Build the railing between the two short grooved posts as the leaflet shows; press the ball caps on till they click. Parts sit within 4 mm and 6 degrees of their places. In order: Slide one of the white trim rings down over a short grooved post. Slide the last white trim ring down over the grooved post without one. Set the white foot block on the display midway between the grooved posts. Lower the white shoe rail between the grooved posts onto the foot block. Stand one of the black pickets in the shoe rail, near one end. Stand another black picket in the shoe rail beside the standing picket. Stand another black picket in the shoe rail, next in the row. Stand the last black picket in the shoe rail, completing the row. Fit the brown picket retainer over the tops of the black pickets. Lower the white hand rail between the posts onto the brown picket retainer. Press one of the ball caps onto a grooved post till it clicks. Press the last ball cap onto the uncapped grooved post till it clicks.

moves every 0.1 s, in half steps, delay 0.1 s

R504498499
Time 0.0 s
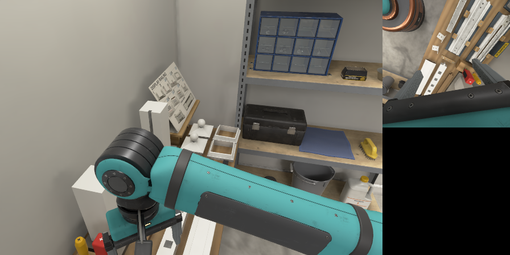C533 R484619323500600500411500454110

B502499500
R504496499 B508498501
B517495501
B527493502
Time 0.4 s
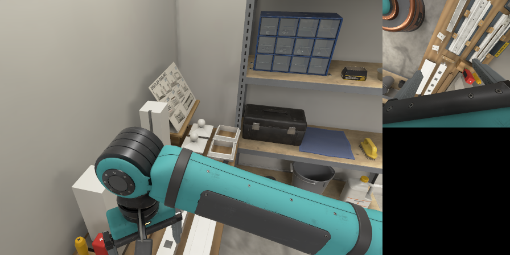C533 R483619325500600500411500454110

B536490502
B543488503
B550485504
B557484504
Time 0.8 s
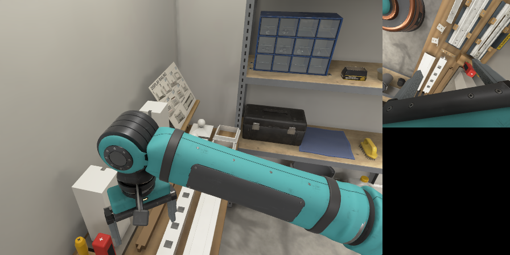C533 R480619341500600500412500453110

B563482504
B567481505
B570480505
B572480505
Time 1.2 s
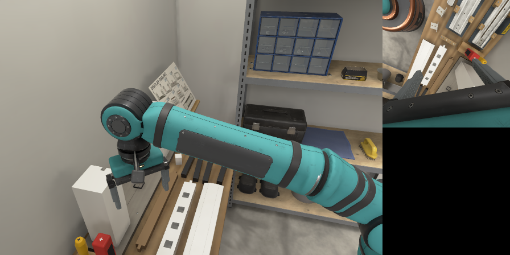C533 R473619365500600500412500452110

B573480505
B573480505
B572480505
B569480505
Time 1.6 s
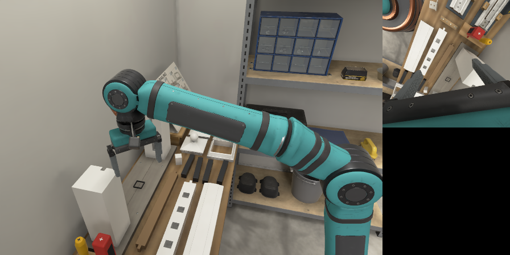C533 R466619392500600500413500451110

B566481505
B561483504
B555485504
B549486504
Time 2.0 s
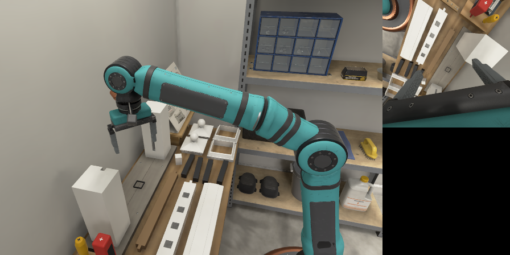C533 R459619416500600500414500450110

B542488503
B534490502
B524493501
B515496501
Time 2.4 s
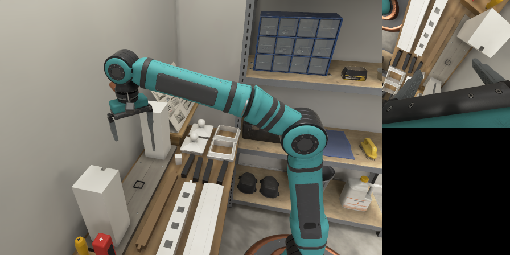C533 R455619429500600500414500449110

B507498501
hold
hold
hold
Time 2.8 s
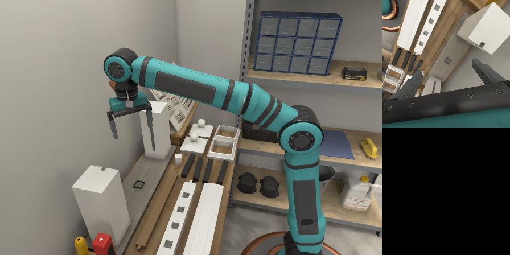C533 R455618430500600500414500449110

hold
R529516532500484500460
R557534564500470500460
R583552593500456500460
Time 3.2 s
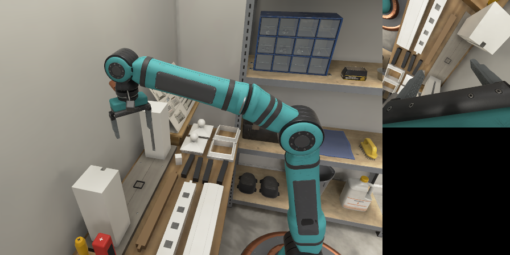C533 R457621433500600500417500444081

R594558605500450500460
R595562607501448502460
R595562607501448502500
R595562607501448502500
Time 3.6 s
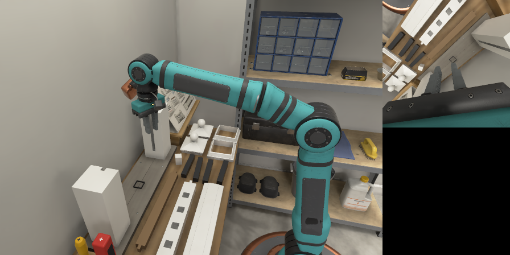C533 R471630449500600499435500424023

R596562607502448499500
R595562607502448499500
R595562609502448499500
R595562609500448500500
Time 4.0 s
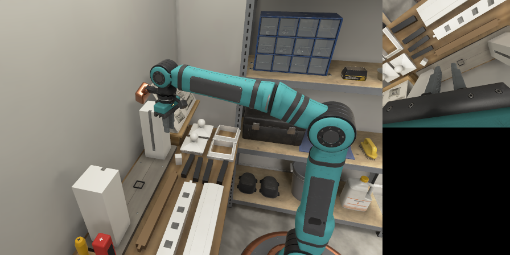C533 R484640466500600500458500409023

R595562609500448500500
R595564607500446500500
R595564607503446501500
R596562607503446501500
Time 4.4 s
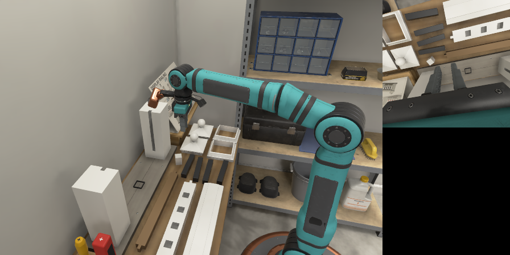C533 R498650482500600499484499401023

R596562607503448501500
R595562609502448499500
R593562608502448499500
R593562608502446499500
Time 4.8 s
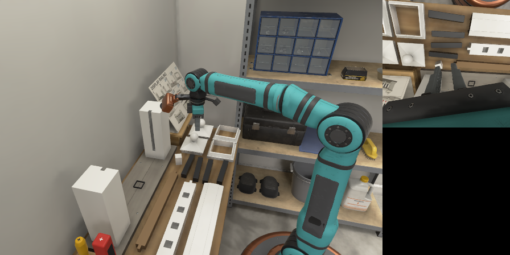C533 R513660499500600500512500401023

R595562607500446500500
R595564607500446500500
R595562609500448500500
R595562607502448499500
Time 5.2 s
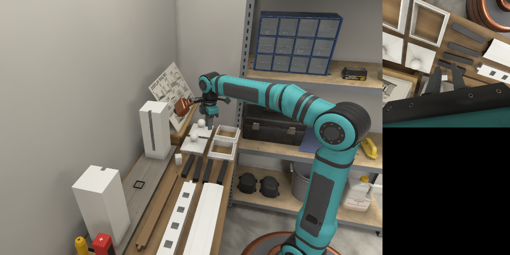C533 R527670515499600499540500408023

R595562607502448499500
R593562608501446497500
R593562610501446497500
R593562610501446497500
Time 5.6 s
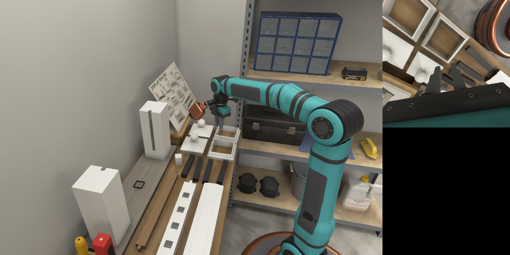C533 R541679532499600499563500423023

R593562610502448499500
R593560608502448499500
R593560608502448499500
R593560608502448499500
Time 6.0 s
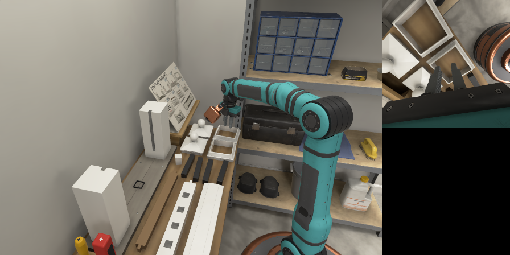C533 R555689549499600500582500443023

R590562607500448500500
R577570590500456500500
R561576571501466497500
R537562541501478497500
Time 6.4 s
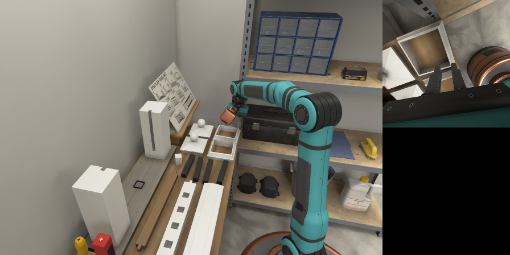C533 R567700563499600499594501465023

R519536521
R507514506
hold
hold
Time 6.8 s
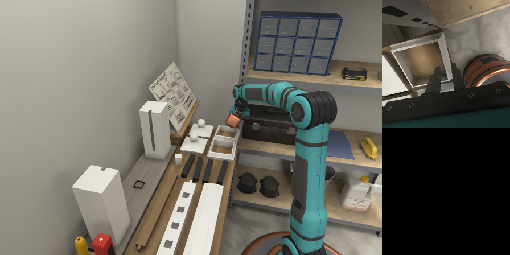C533 R570705566500600500595500470023

hold
hold
hold
R499494496
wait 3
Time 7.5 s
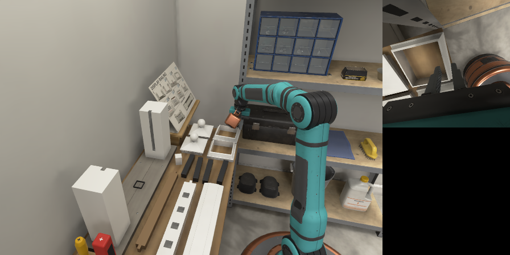C533 R570704566500600500595500470023

hold
R499520498
R499544498
R499566498
R500570500
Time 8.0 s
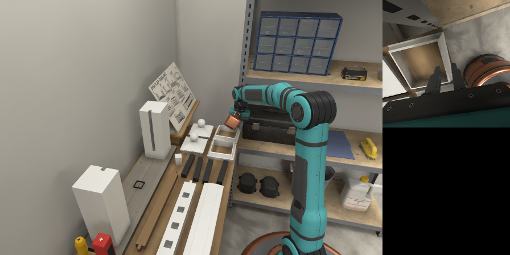C533 R569709566500600500595500470023

R499552498
hold
R499510498
hold
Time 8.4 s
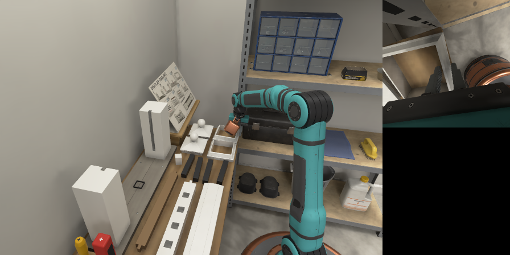C533 R569716566500600500595500470023

hold
hold
R499498498501500502478
hold
hold
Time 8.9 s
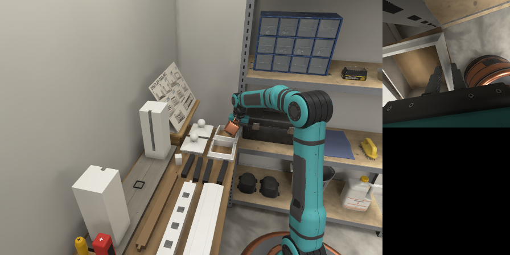C533 R569716566500600500595500470010

hold
R499490498
R497458497
R492420497
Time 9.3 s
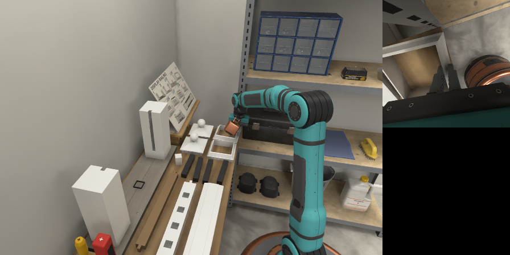C533 R569716566500600500595500470010

R476384492
R457364489500498500500
R440358484
R432352485501496497500
